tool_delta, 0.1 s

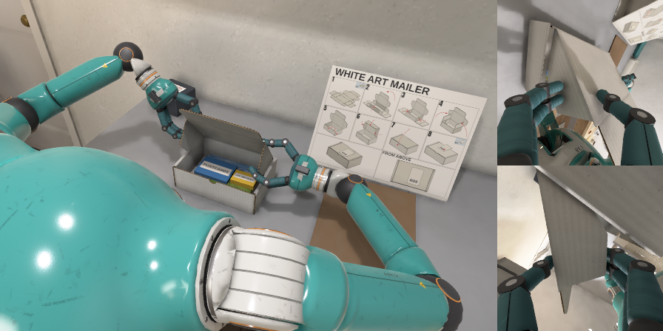R 59 559 653, -90 3 44, -34 60 -72, 61, tips 0 -45 145, 12 33 147, -12 34 147. L -126 540 751, 68 67 -31, 70 -71 -2, 49, tips 0 33 146, 12 -33 146, -12 -33 147. Base. Camera 1503, 3 67 75, 100 -5 0

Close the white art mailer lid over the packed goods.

R500500500500500500475t500520498i500490498m500490498 L500500500500500500498t500499499i500500500m500502500 B500500500
